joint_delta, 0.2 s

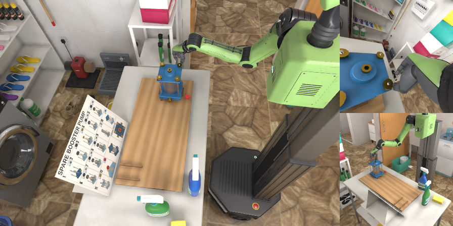R joints 12 24 100 -84 41, 528 -356 209, 1 0 -100, 76 -65 0, 12, tips 10 31 123, 15 71 125, 7 44 74, -10 40 66. Torso joints 909. Base. Camera 339 591 1169, 15 -52 -84, -98 -18 -7

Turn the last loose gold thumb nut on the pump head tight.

R497486509504474511t500488502i500499500m500500500r500500500 B500500500
